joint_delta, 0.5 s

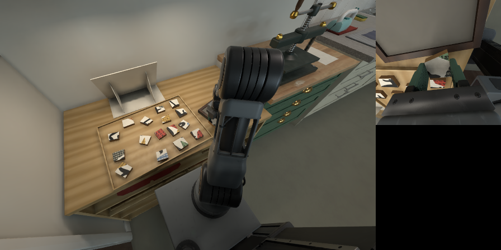R joints 36 18 125 1 37 39, 355 -210 65, 0 0 -100, -96 -26 -1, 48. Torso joints 448. Base. Head -27 54. Camera 5 133 666, 52 -27 -81, -46 -89 0

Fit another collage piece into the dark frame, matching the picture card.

R633586374496541383497
